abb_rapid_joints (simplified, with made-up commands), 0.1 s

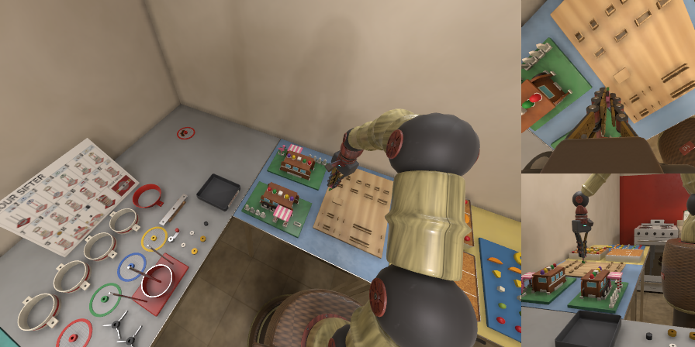R joints 1 21 32 84 0 42 48, 632 -6 134, 0 0 -100, -75 -66 0, 6. Torso joints 273. Base. Camera 51 207 935, 57 12 -81, 21 -98 0
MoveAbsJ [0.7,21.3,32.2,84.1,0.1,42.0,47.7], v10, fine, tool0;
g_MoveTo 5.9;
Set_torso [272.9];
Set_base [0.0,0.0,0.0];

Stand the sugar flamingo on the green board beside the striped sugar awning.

MoveAbsJ [-0.3,19.5,32.8,86.1,0.0,41.3,39.3], v100, fine, tool0;
g_MoveTo 7.2;
Set_base [0.1,0.0,0.0];
